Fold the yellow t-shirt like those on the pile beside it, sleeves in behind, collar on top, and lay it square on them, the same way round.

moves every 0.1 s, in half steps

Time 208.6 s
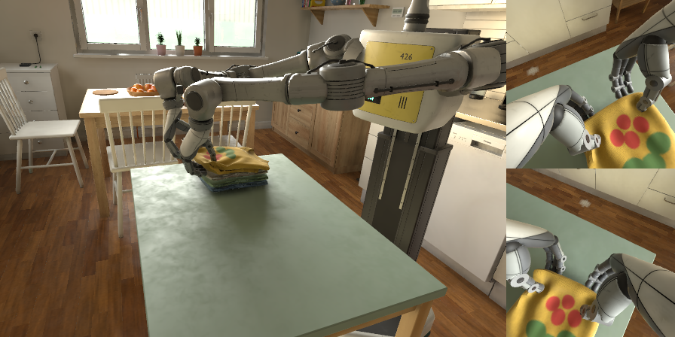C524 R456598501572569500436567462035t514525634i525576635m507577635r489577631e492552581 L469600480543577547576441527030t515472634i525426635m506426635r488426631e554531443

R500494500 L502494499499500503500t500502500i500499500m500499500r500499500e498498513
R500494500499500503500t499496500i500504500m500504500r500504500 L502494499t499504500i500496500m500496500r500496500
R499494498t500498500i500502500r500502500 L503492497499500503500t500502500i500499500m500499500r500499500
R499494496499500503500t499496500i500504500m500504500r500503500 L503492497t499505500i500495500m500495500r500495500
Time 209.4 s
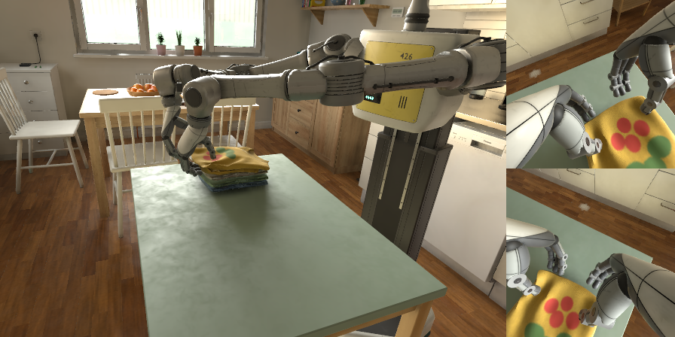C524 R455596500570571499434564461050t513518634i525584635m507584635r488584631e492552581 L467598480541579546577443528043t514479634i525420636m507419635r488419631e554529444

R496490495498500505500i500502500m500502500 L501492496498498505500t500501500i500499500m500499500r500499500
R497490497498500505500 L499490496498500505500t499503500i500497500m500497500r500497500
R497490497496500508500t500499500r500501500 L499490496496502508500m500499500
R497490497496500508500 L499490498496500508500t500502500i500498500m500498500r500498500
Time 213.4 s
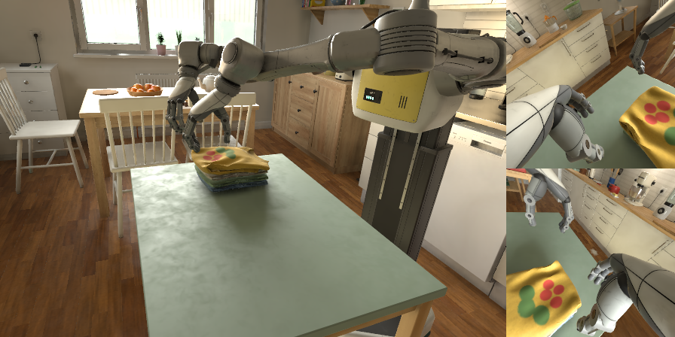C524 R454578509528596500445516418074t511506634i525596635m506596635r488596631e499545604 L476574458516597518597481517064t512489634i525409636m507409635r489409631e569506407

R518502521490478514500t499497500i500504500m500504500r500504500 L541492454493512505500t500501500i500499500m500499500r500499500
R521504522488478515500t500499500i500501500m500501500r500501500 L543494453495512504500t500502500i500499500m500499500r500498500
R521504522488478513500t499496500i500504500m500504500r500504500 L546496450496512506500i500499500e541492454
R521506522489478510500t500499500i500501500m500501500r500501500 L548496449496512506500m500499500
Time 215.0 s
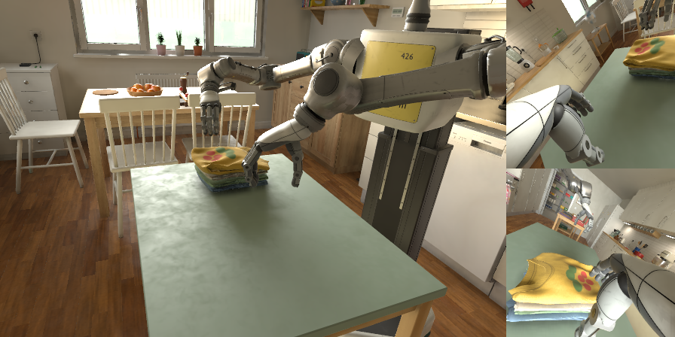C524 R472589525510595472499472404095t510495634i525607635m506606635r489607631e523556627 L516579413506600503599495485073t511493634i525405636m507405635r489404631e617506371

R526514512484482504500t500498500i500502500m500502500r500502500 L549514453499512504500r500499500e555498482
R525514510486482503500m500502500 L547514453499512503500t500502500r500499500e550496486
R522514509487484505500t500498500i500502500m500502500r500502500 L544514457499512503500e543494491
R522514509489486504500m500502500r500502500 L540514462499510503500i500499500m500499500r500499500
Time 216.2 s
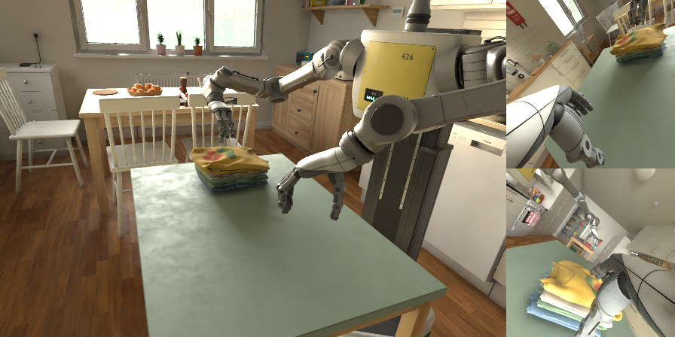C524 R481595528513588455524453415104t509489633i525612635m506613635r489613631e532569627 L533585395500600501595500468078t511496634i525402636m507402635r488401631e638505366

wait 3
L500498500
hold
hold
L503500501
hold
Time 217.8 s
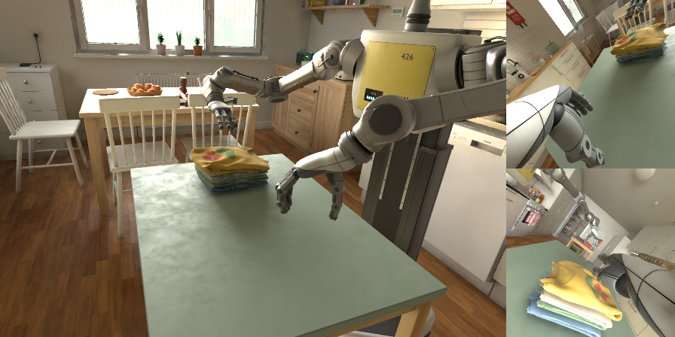C524 R481595528513588455524453415042t529598608i529652609m505661615r482650612e532569627 L533585395500600501595500468078t511496634i525402636m507402635r488401631e638505366

Rt502508492i500503496r499508492
hold
R502498499502500499500i500502497
R503500497
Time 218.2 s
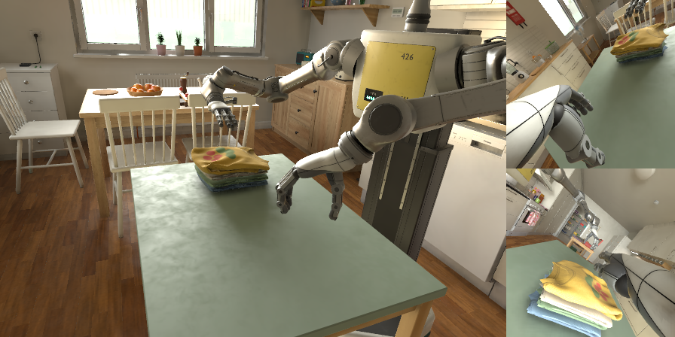C524 R481595528513588455524453415040t530604602i529655605m505665610r481657605e531569627 L533585395500600501595500468078t511496634i525402636m507402635r488401631e638505366

R504500494504498501500
R504500492505498502500
R505500490508498504500
R504500488508496504500
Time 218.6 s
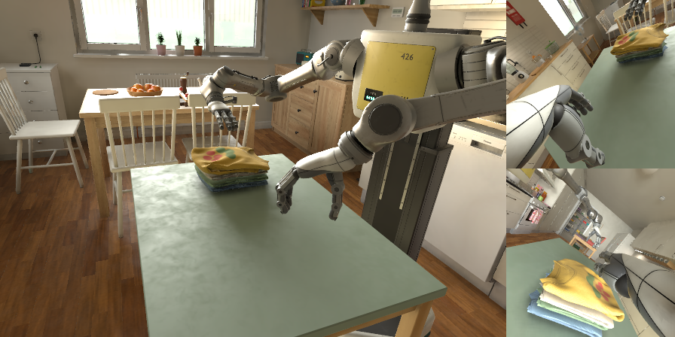C524 R481596526513590459526457413040t530605601i529655604m505665610r481657605e530568626 L533585395500600501595500468078t511496634i525402636m507402635r488401631e638505366

R505500485510496503500
R505502485512496504500
R505502483512496504500
R505502483510496505500
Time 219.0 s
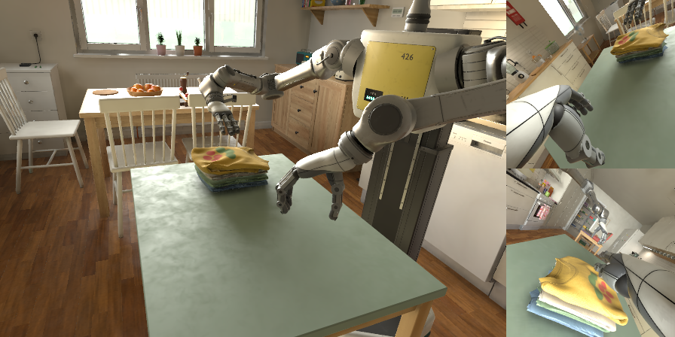C524 R482597523512594467530465411040t530605601i529655604m505665610r481657605e526565624 L533585395500600501595500468078t511496634i525402636m507402635r488401631e638505366

R507504483512496504500
R507504483512496504500
R505506483510498505500
R503506486510498505500
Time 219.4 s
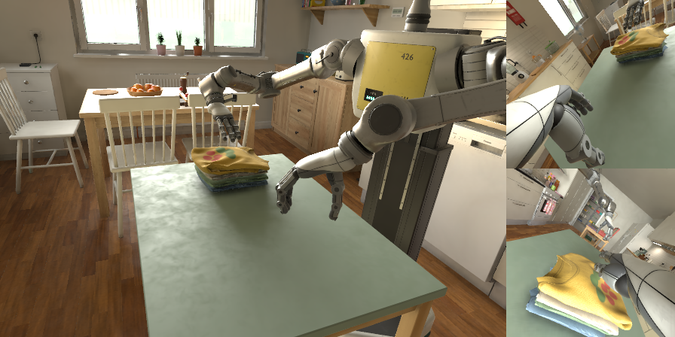C524 R482598520509596475533474409040t530605601i529655604m505665610r481657605e522563622 L533586395500600501595500468078t511496634i525402636m507402635r488401631e638505366

R503506486510496505500
R503506486510496503500
R504508488508498504500
R503508490508498504500
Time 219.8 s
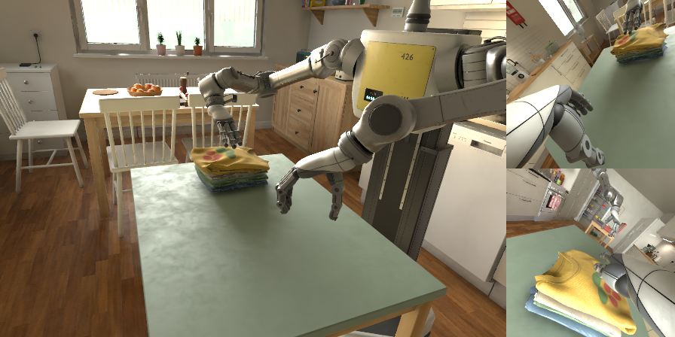C524 R483600518507598483535481408040t530605601i529655604m505665610r481657605e518563619 L533586395500600501595500468078t511496634i525402636m507402635r488401631e638505366

R502508493508498504500
R502510495510498503500
R501510497510498505500
R501508497508498506500
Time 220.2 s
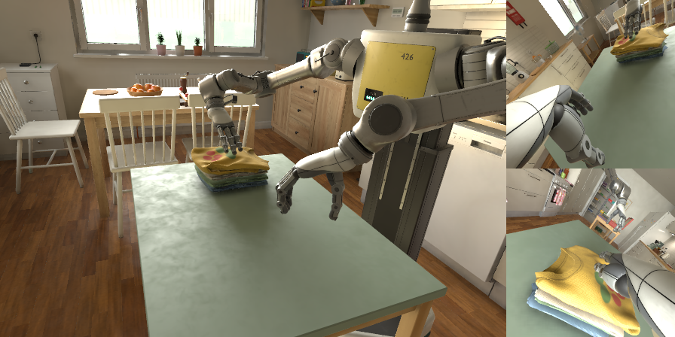C524 R482603517505599489537488408040t530605601i529655604m505665610r481657605e516562617 L533586395500600501595500468078t511496634i525402636m507402635r488401631e638505366

R501508497506498504500
R501510497505498502500
R500508500505498502500
R501508502
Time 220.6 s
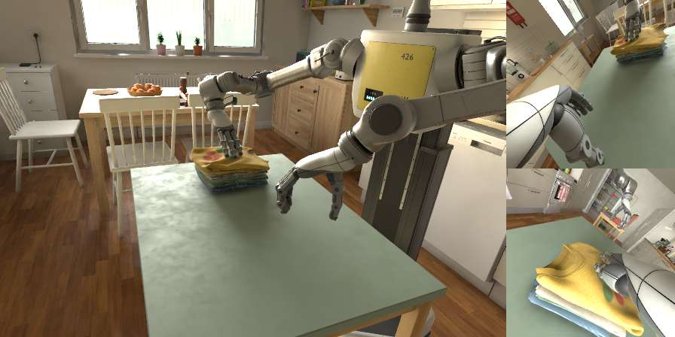C524 R482605517503600493539493408040t530605601i529655604m505665610r481657605e515562615 L533586395500600501595500468078t511496634i525402636m507402635r488401631e638505366

R501506502
R503506501
R501504502
R501504504
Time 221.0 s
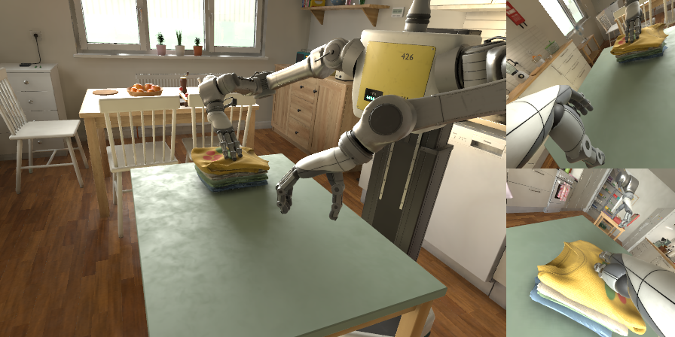C524 R482607517503600493539493408040t530605601i529655604m505665610r481657605e515563615 L533585395500600501595500468078t511496634i525402636m507402635r488401631e638505366

R501504504
R501504504
R500504506
R501504508
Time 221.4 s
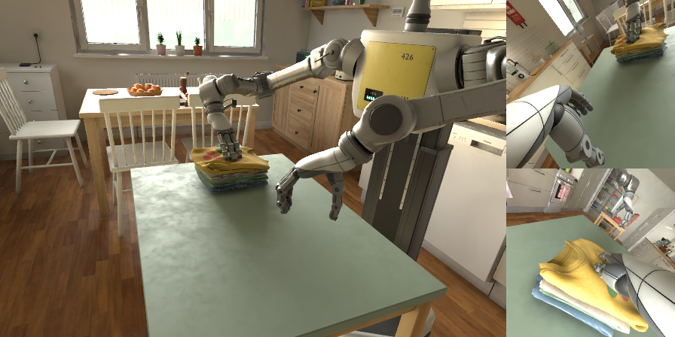C524 R482608518503600493539493408040t530605601i529655604m505666610r481657605e516563616 L533586395500600501595500468078t511496634i525402636m507402635r488401631e638505366

R501502508
R500500506
R498500507
R498498507
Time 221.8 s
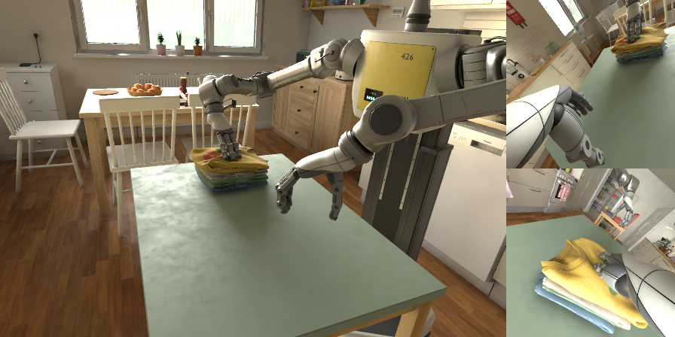C524 R481608520503600493539493408040t531605601i529655604m505666610r481657605e516563616 L533586395500600501595500468078t511496634i525402636m507402635r488401631e638505366

R500496506
R500494506
R499492504
R501490502
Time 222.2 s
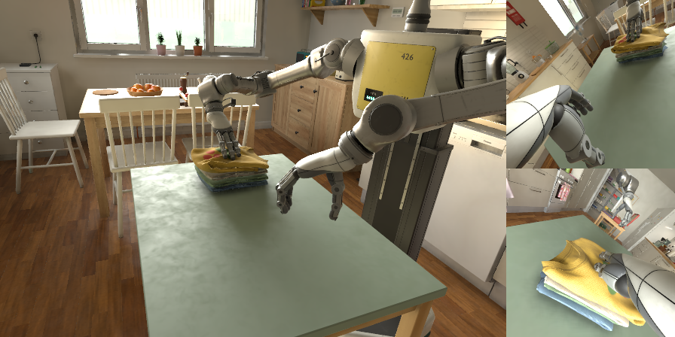C524 R481607521503600493539493408040t531605601i529655604m505666610r481657605e516562617 L533585395500600501595500468078t511496634i525402636m507402635r488401631e638505366

R501488502
R500486500
R500484500
R502482499
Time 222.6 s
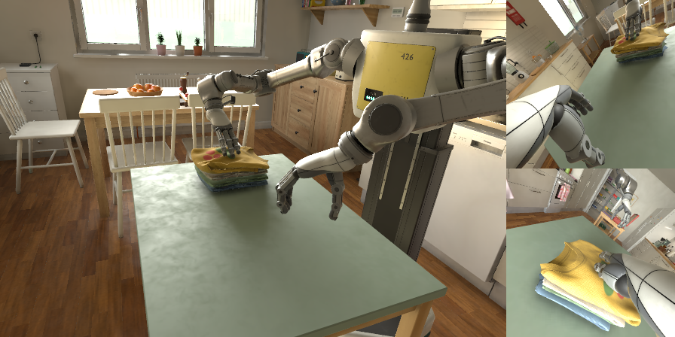C524 R480605521503600493539493408040t530605601i529655604m505666610r481657605e516561617 L533586395500600501595500468078t511496634i525402636m507402635r488401631e638505366

R503482503
R504482505
R505482507
R506480511
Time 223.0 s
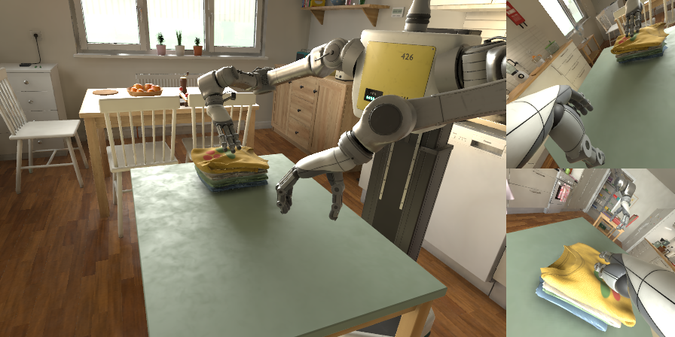C524 R481601522503600493539493408040t530605601i529655604m505666610r481657605e515559618 L533585395500600501595500468078t511496634i525402636m507402635r488401631e638505366

R508482516
R510484522
R512486528
R514486533
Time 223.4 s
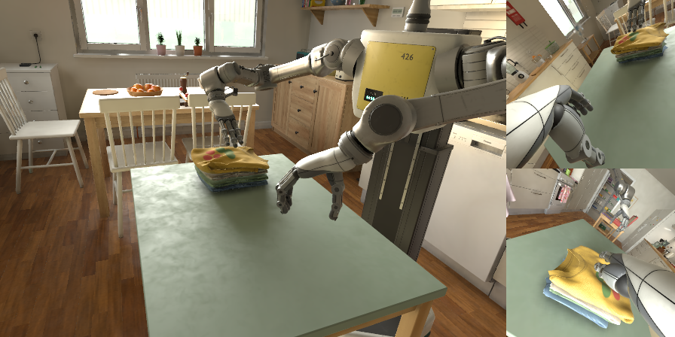C524 R482599526503600493539493408040t530605601i529655604m505666610r481657605e517556622 L533586395500600501595500468078t511496634i525402636m507402635r488401631e638505366

R516490539502500499500
R517492541
R515492541
R514494540
